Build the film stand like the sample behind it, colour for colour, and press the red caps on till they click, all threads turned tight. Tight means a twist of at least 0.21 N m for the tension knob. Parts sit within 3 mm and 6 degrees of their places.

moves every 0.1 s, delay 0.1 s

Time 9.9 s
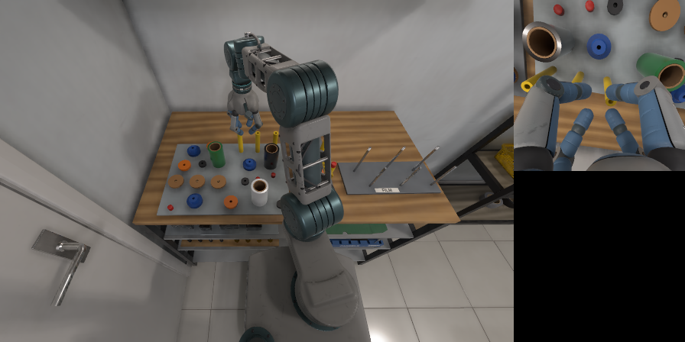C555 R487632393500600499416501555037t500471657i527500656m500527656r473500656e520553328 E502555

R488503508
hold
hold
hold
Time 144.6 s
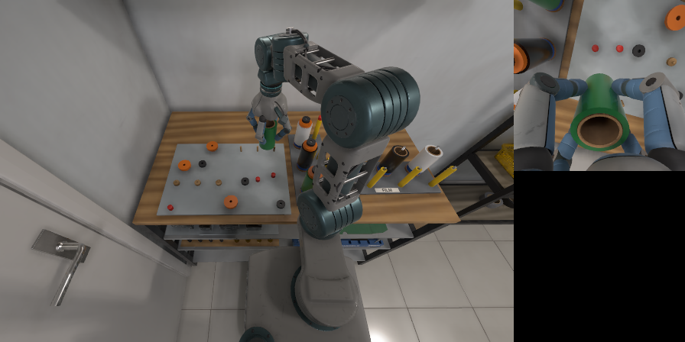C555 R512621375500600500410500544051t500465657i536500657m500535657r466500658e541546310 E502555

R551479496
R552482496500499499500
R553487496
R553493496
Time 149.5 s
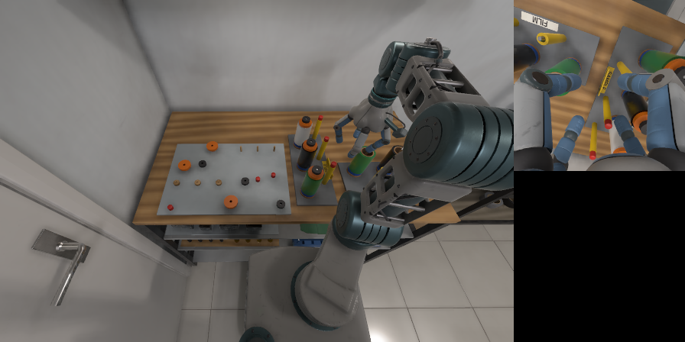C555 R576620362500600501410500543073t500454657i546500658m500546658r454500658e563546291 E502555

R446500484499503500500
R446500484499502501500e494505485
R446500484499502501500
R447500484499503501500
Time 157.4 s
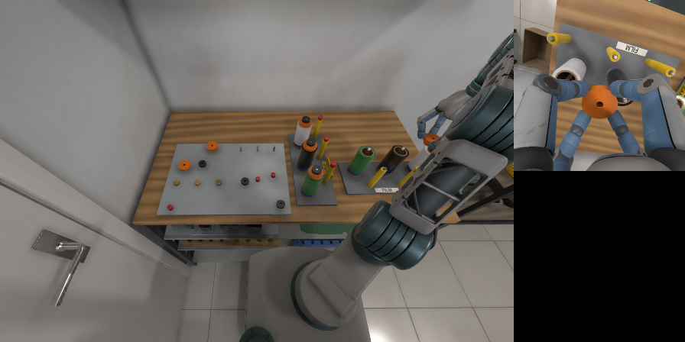C555 R643618367500600499412500547044t500468657i532500657m500531657r469500657e598556314 E502555

R529511507
R517508505501499499500
R507503502
hold
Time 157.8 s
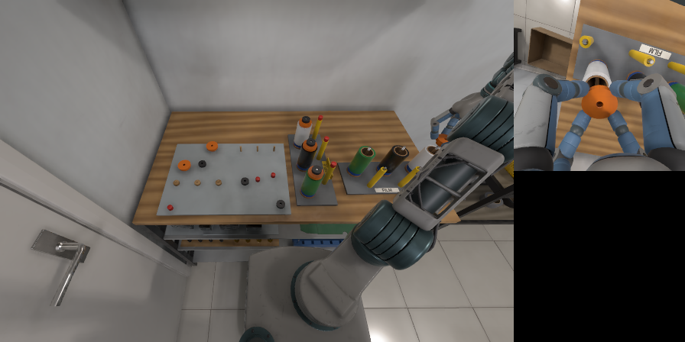C555 R658622370499600499411500546044t500468657i532500657m500531657r469500657e608565319 E502555

R500500500
hold
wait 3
R499499501
hold
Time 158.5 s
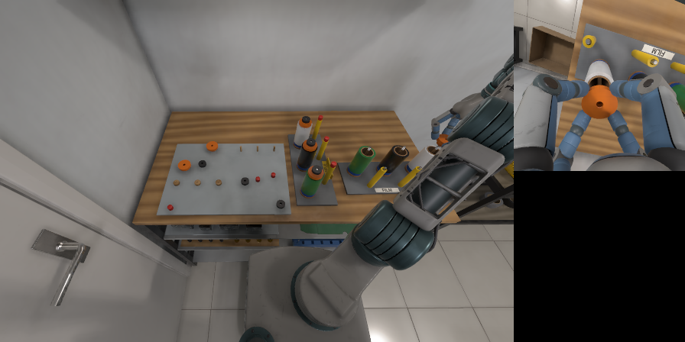C555 R659622371500600500411500546044t500468657i532500657m500531657r469500657e609565319 E502555

hold
hold
R500503499
R501506499
R501509499
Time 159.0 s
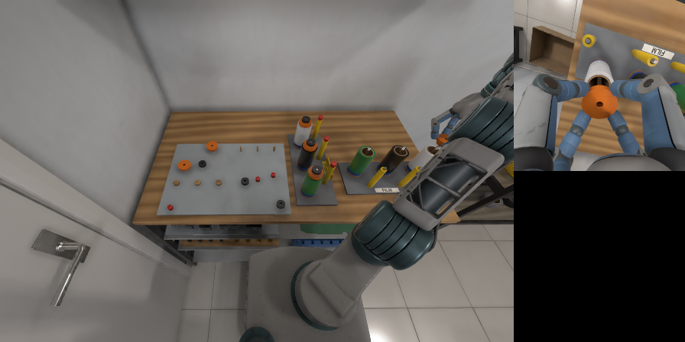C555 R658622371500600500411500546044t500468657i532500657m500531657r469500657e609565319 E502555

R500513499
R499519500
R500523500
R500519500
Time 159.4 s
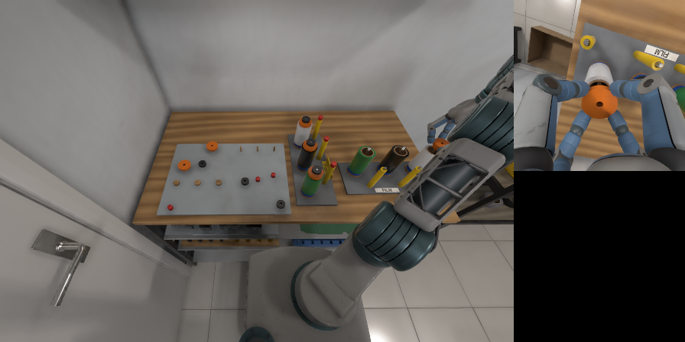C555 R659628371500600500411500546044t500468657i532500657m500531657r469500657e608564319 E502555

R500511500
R500504500t500512496i482501493m499480492r519501493
hold
R500500500
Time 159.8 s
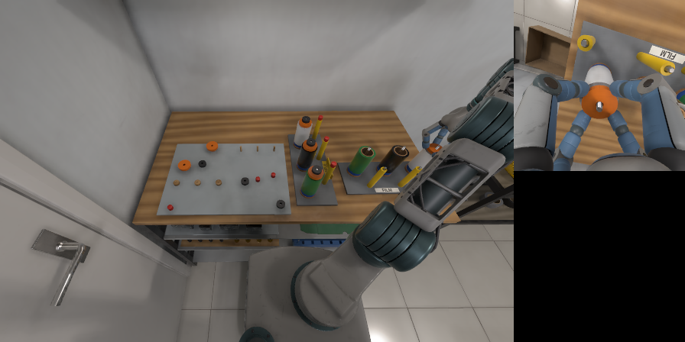C555 R659634371500600500411500546044t500468657i532500657m500531657r469500657e608565319 E502555

hold
hold
R500501500500502500500t500506498i491501496m500490496r510501496
Rt500500499i499500500m500499500r500500499
R500500500t500498500i502500500m500502500r498500500
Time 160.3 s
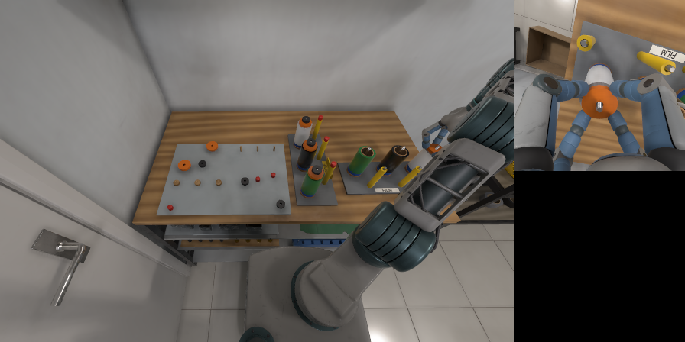C555 R659634371500600501412500547045t500468657i533500657m500531657r469500657e608564319 E502555

R499498500t500496500i504500500m500504500r496500500
R497491500t500490500i510500500m500512500r488500500
R493482501500499500500t500487500i513500500m500515500r485500500
R484474503t500491500i509500500m500511500r489500500
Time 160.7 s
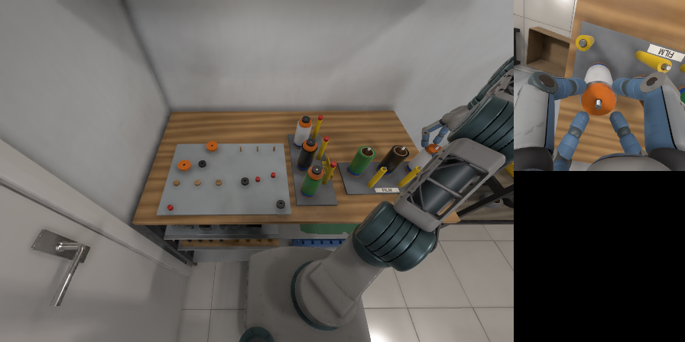C555 R658631371500600500412500547059t500460657i539500657m500538658r462500658e608564319 E502555

R473472504r495500500
R459479506499501500500m500501500
R449488507
R444495508500501500500
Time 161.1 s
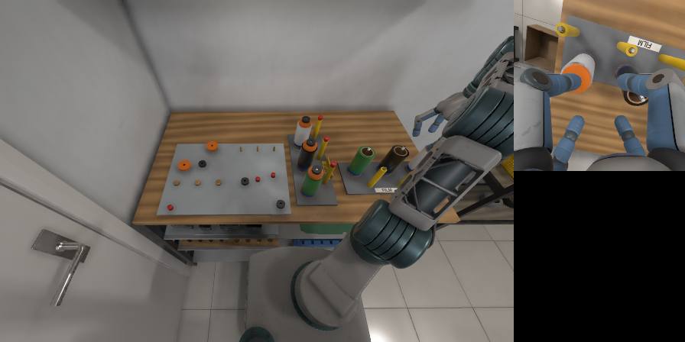C555 R645622373500600500412500547073t500454657i546500657m500546658r454500658e600559317 E502555

R444498508500502501500
R444499508500502501500
R444500508
R444500508499501500500
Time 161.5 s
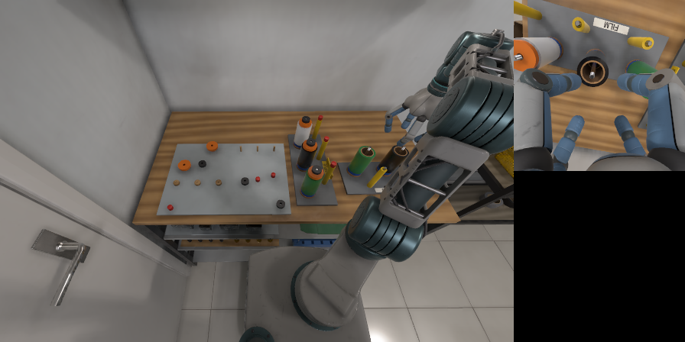C555 R624621375500600501413500549073t500454657i546500657m500546658r454500658e586552313 E502555

R444499508499502501500e478494494
R444499508500502501500
R445499507500502501500
R444500508
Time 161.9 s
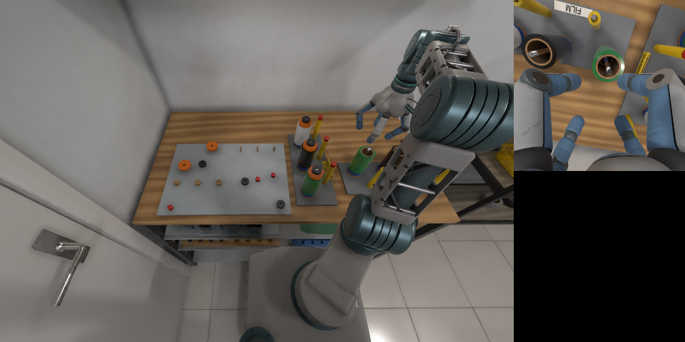C555 R597621379500600500414500552073t500454657i546500657m500546658r454500658e575549311 E502555

R444500509499501500500
R444500508500501500500
R444499508500502501500
R444499507
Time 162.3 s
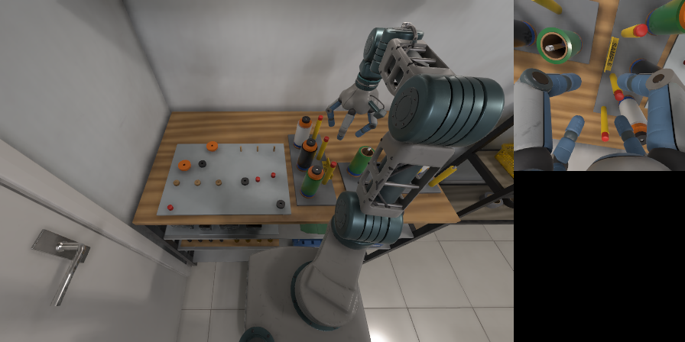C555 R573621382501600500415500553073t500454657i546500657m500546658r454500658e566547310 E502555

R444500508500501500500
R444500508500501500500
R444500508500502501500
R445502508500502501500
